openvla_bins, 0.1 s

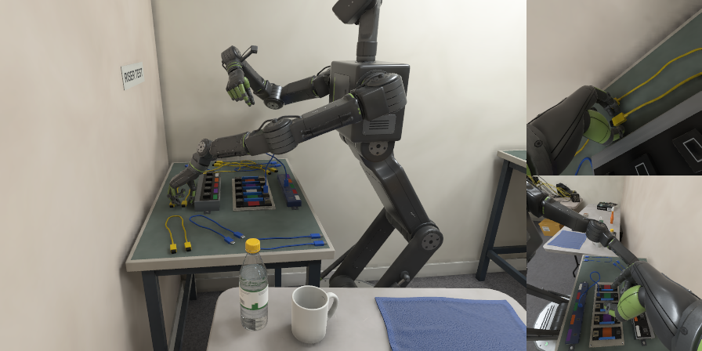R -49 -278 1341, 47 86 17, -26 32 -91, 16, tips 15 25 124, 15 69 125, 6 43 74, -10 40 66, -22 39 60. L -288 93 1282, 1 93 36, 100 -3 5, 27, tips 15 -25 124, 24 -68 125, 7 -67 125, -10 -40 66, -21 -39 60. Base. Camera 553, -1 -94 -35

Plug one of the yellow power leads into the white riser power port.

128 128 128 128 128 128 42 128 128 128 128 128 128 128 128 128 128 128 128 128 128 128 128 128 128 128 128 128 67 128 126 128 128 130 128 128 130 128 128 128 128 128 128 128 128 128 128
